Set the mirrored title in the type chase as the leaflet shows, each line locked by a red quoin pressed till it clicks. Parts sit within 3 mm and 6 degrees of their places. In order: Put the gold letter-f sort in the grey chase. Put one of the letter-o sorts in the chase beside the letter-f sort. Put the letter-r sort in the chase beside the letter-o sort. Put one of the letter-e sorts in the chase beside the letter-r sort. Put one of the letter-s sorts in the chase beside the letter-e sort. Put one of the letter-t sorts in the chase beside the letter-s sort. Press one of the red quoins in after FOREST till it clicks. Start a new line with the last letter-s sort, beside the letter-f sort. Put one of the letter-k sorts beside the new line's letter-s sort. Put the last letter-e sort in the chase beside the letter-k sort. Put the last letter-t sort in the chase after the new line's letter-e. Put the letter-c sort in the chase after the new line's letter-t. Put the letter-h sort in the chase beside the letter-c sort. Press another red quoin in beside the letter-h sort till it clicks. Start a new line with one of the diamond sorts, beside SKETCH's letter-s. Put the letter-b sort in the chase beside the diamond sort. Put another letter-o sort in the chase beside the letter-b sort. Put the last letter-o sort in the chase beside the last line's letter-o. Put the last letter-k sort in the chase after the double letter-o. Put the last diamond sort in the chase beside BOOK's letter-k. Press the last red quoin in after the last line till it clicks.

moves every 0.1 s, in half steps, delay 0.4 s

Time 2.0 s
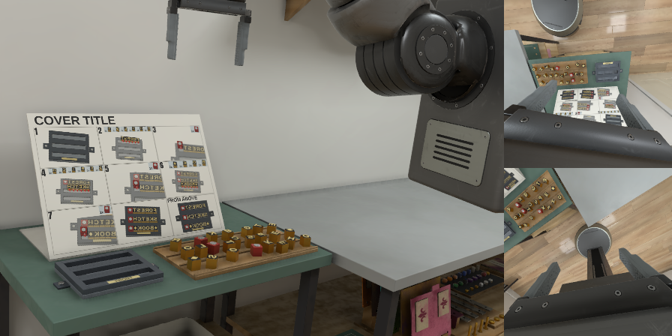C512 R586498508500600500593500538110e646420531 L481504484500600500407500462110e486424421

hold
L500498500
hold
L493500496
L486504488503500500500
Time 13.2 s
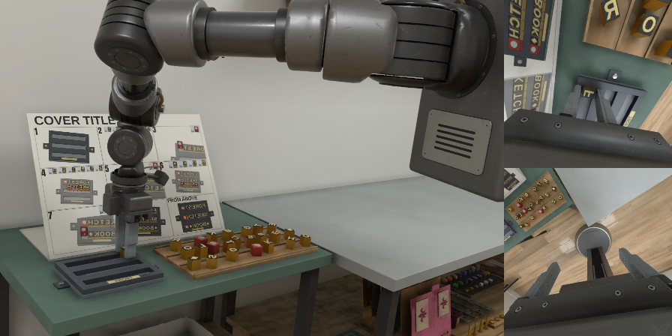C512 R586497508500600500593500538110e646418531 L448602498500600500564500423026e458496449

L520470507499468502500
L541484513498440499500
L557490519498414499500
L564496520500400500500
L566498521500398500500e504508517
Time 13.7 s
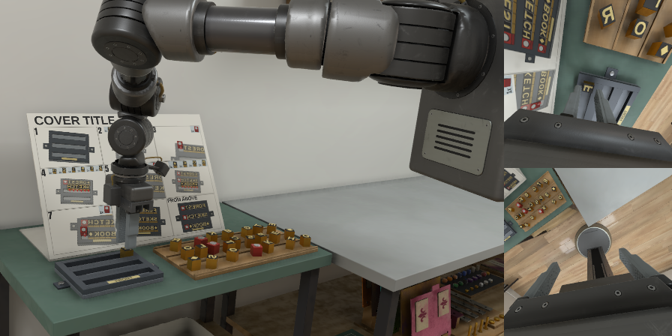C512 R586497508500600500593500538110e646418531 L448596498500600501567500426026e458493447

L567500519500398500500e506508521
L566498521500400500500e507512529
L561502520500408500500e508512528
L553506518500420500500
L537508512500440500500
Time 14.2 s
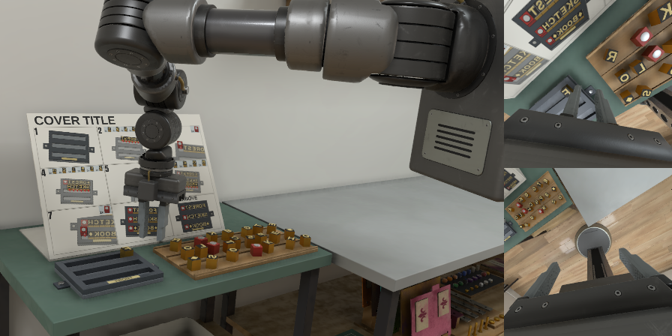C512 R586497508500600500593500538110e646418531 L462594502500600500599500487026e458495449

L523512506500462500500
L512508502500482500500
L504502501501494498500
hold
hold
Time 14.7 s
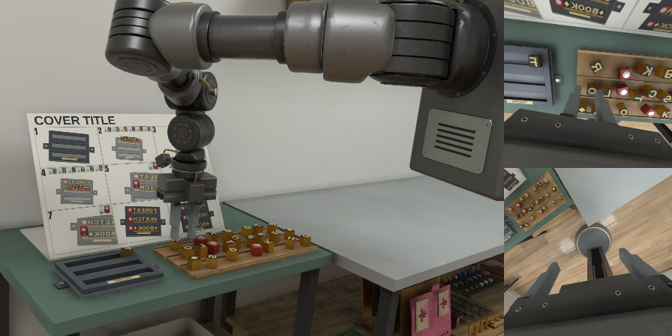C512 R586497508500600500593500538110e646418532 L475595507499600500583500556026e460498455

hold
L500516500
L500532500
L500534500
L500522503500498500500
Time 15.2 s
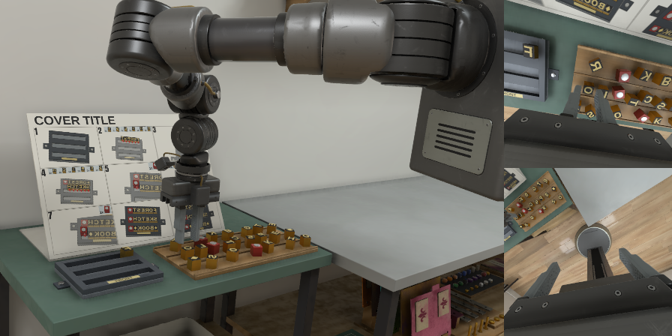C512 R586497508500600500593500538110e646418532 L477596507500600500578500563026e460499456

hold
hold
hold
hold
L500500500500500500474
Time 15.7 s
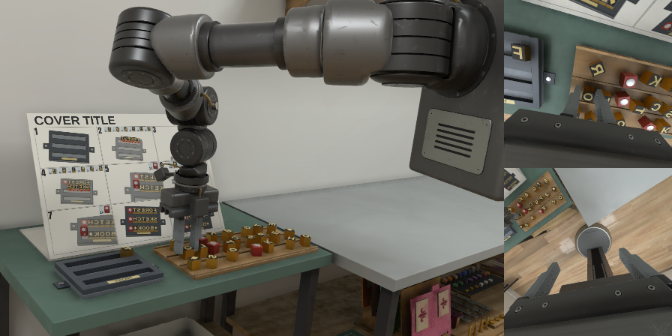C512 R586497508500600500593500538110e646418532 L477602507500600500577500564026e461502457

hold
hold
hold
L501498498
L501488498
L500474500
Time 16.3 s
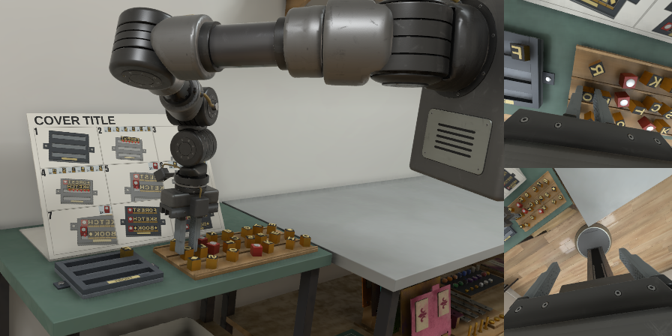C512 R586497508500600500593500538110e646418532 L477602507500600500577500564020e461502457

L500462500
L500458500500498500500
L491464495500486500500
L476472491500468500500
L454484483498440499500
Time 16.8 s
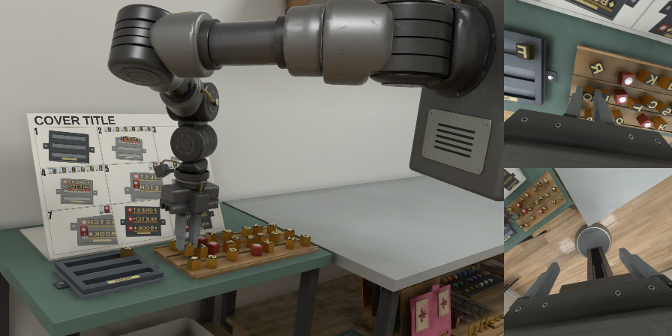C512 R586497508500600500593500538110e646418532 L477598507500600500577500564020e461501456

L437490476500414500500
L426496470499398502500e491496458
L423498470499396502500e492498462
L425498471500396500500e493502468
L428500471500398500500e494504469
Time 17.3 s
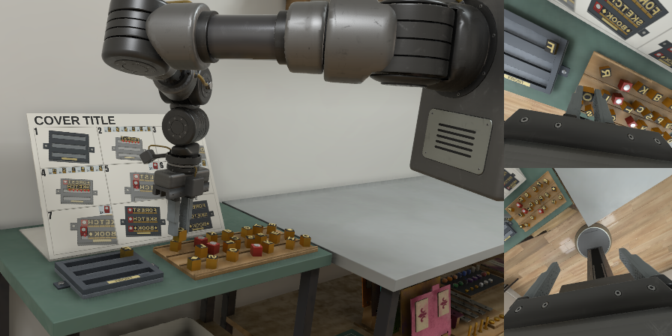C512 R586497508500600500593500538110e646418532 L472591506500600500562500579020e459498452

L434502473500406500500
L443506478499420502500
L457514485499442502500
L475522490499464502500
L490528497500482500500
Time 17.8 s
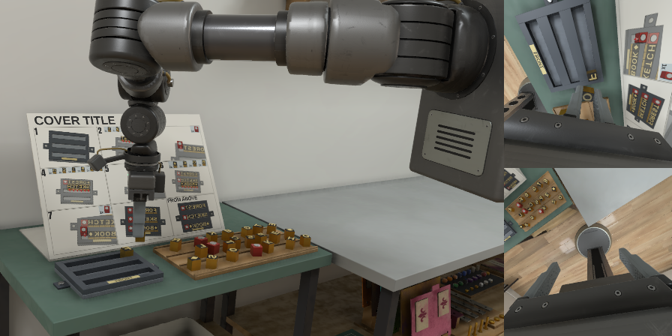C512 R586497508500600500593500538110e646418531 L454591498500600500477500597020e457498443

L497528500
L500528500
L503524500
L504520501
L506514505
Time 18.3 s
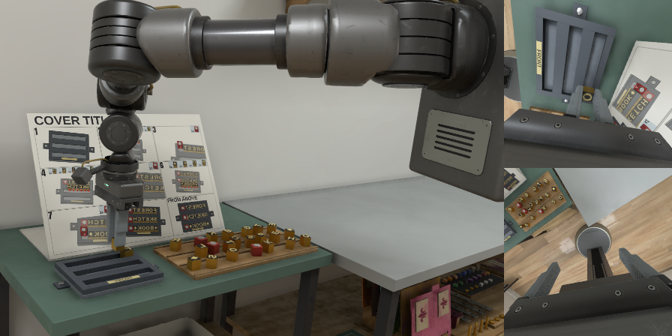C512 R586497508500600500593500538110e646418531 L444596495500600499435501576020e457501442

L505508504
hold
hold
hold
L503502503501500498510
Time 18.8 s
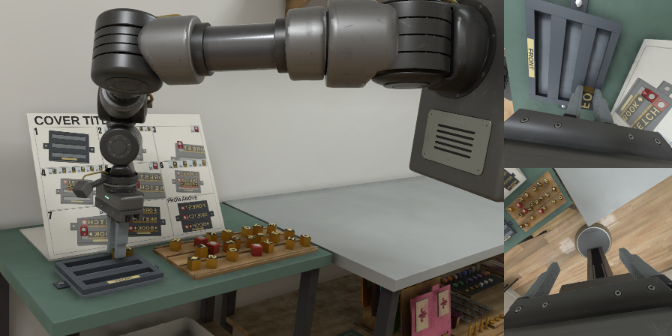C512 R586497508500600500593500538110e646418531 L444601495500600499435500576020e458504443

L503502503501500498509
hold
hold
L500488500
L500470500
L505460504500506500500
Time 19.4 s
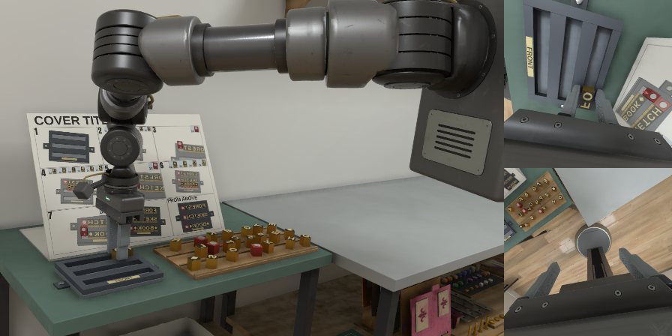C512 R586497508500600500593500538110e646418531 L445602495500600500435500576030e458504443

L517466511499518502500
L534478528499538502500
L556486549500560500500e507488542
L568492562500574500500e511488556
L576496566500580500500
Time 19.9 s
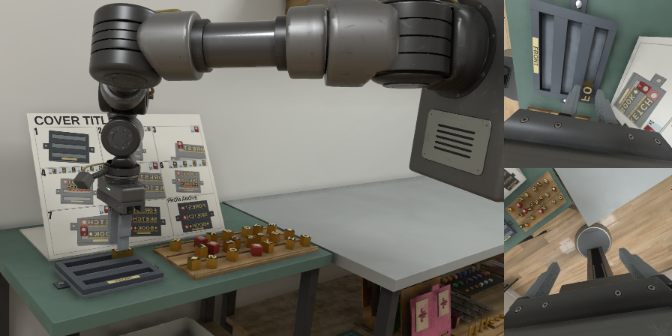C512 R586497508500600500593500538110e646418531 L445597495500600500436500577029e457502442

L571500562500576500500
L563502555500570500500
L549506544500556500500
L535510529501538498500
L518510515501520498500
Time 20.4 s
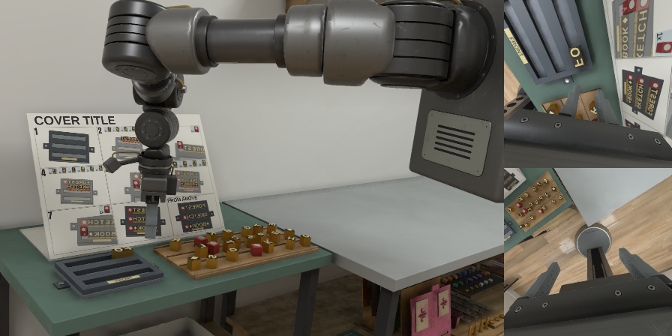C512 R586497508500600500593500538110e646418531 L460594509500600500489500599029e459499452

hold
L502502501
hold
hold
L500516500500498500500
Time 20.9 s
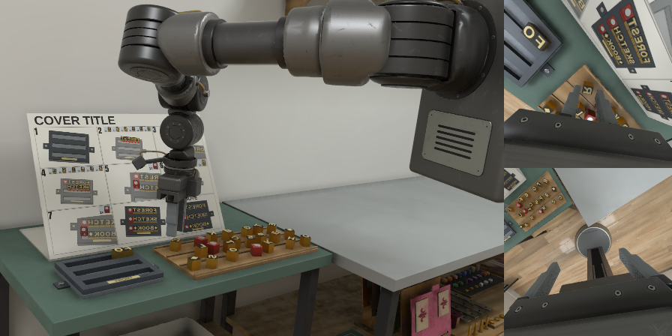C512 R586497508500600500593500538110e646418531 L469596517500600500525500597029e463500462

L500530500
L501532498
L500520500500498500471
L500510500
L500502500500500500500
hold
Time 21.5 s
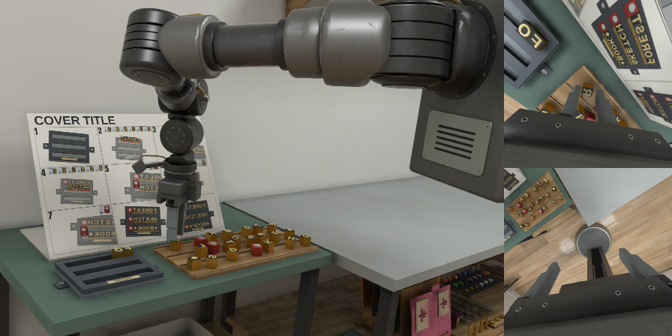C512 R586497508500600500593500538110e646418531 L470599517500600500524500597029e463502463

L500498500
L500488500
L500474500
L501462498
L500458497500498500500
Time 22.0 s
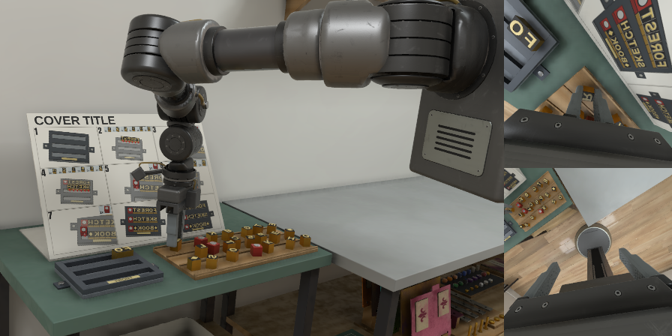C512 R586497508500600500593500538110e646418531 L469601517500600500524500597020e464504464

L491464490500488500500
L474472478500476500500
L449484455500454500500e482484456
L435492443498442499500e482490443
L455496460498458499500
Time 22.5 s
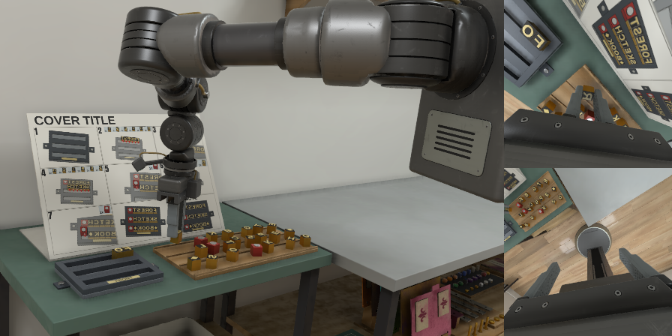C512 R586497508500600500593500538110e646418531 L469595517500600500524500597021e463501462

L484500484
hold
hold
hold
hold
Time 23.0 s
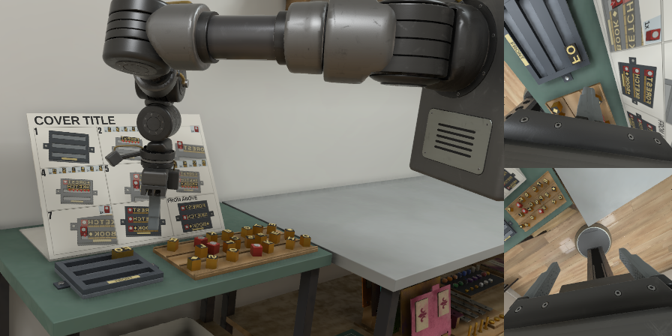C512 R586497508500600500593500538110e646418532 L459591507501600500490500599000e459498452

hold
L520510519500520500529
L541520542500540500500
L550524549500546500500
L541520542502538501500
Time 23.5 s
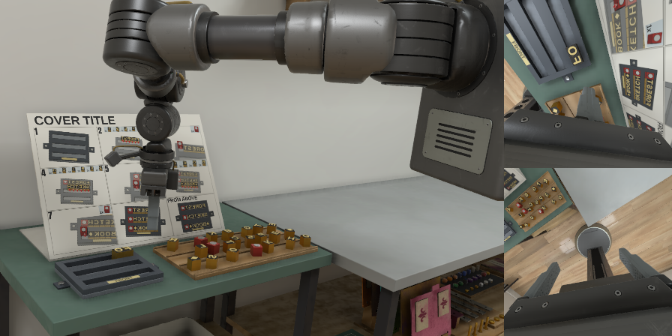C512 R586497508500600500593500538110e646418532 L459591508500600500489500599000e459498452

L525510523502522501500
hold
L501500498
L500500500500500500500
hold
